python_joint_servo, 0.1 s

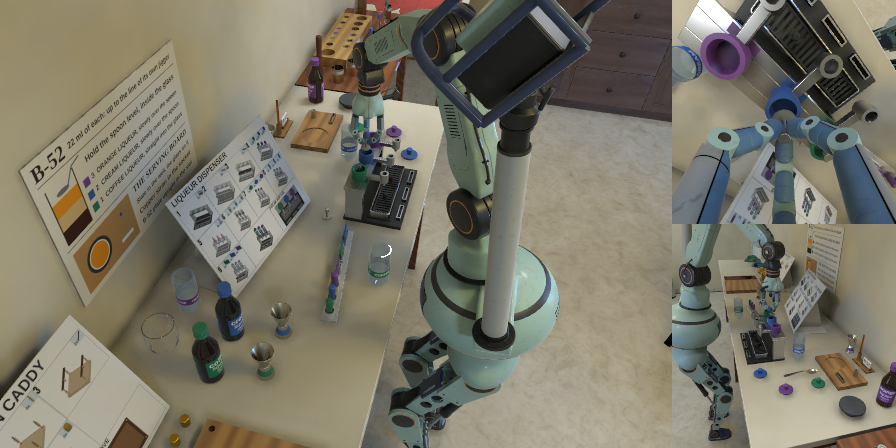R joints 45 14 107 7 54 -154, 313 -314 198, 0 1 -100, -26 97 1, 6, tips 0 -10 146, 9 5 146, -11 6 146. Torso joints 288. Base. Camera 42 982 1094, 20 -71 -68, -96 -27 0
arm.servo_j([0.794, 0.251, 1.870, 0.119, 0.944, -2.691])
arm.gripper.move(0.006)
arm.move_thumb(0.000, -0.010, 0.146)
arm.move_index(0.009, 0.005, 0.146)
arm.move_middle(-0.011, 0.006, 0.146)
torso.move(0.288)
base.move(0.000, 0.000, 0.000)

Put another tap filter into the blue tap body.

arm.servo_j([0.800, 0.255, 1.874, 0.112, 0.934, -2.693])
arm.gripper.move(0.000)
arm.move_thumb(0.000, 0.002, 0.139)
arm.move_index(-0.006, -0.003, 0.137)
arm.move_middle(0.006, -0.003, 0.136)
